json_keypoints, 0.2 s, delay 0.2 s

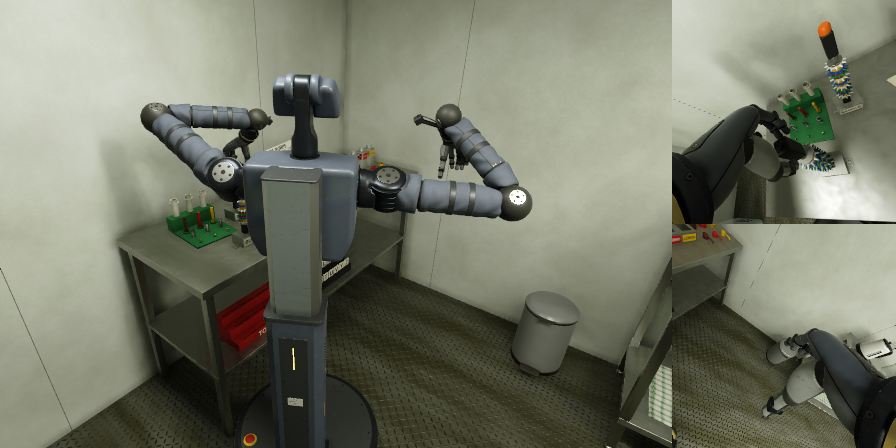R 331 -430 1179, 0 0 -100, 87 -50 0, 96, tips 15 -12 123, 21 106 124, 4 106 125, -13 107 122, -28 104 102. L 410 319 1117, 0 0 -100, -28 -96 0, 42, tips 15 -18 125, 24 -75 126, 6 -75 125, -10 -40 66, -21 -39 60. Base. Camera -953 -187 1613, 88 9 -46, 11 -99 2
{"right": {"points": [331.2, -429.5, 1298.9, 280.7, -400.7, 1179.0, 381.2, -458.6, 1178.8], "thumb": [14.9, -12.1, 123.1], "index": [21.1, 105.6, 124.2], "middle": [4.0, 106.3, 125.3], "ring": [-12.5, 106.7, 121.6], "little": [-28.1, 104.4, 102.2]}, "left": {"points": [409.3, 318.5, 1236.8, 400.9, 289.1, 1116.7, 418.4, 349.0, 1117.0], "thumb": [14.9, -17.9, 124.6], "index": [24.0, -75.4, 125.6], "middle": [5.8, -75.3, 125.3], "ring": [-9.8, -40.4, 66.2], "little": [-21.5, -39.0, 59.7]}, "base": [0.0, 0.0, 0.000]}

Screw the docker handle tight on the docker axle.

{"right": {"points": [331.1, -429.6, 1298.9, 280.5, -400.7, 1179.0, 381.0, -458.7, 1178.8], "thumb": [14.9, -12.0, 123.1]}, "left": {"points": [409.3, 318.5, 1236.6, 402.7, 296.0, 1116.5, 416.2, 341.6, 1116.7], "thumb": [15.4, -28.9, 123.1], "index": [23.5, -67.8, 124.6], "middle": [5.8, -68.8, 124.3], "ring": [-9.8, -40.4, 65.3], "little": [-21.7, -39.0, 59.3]}}
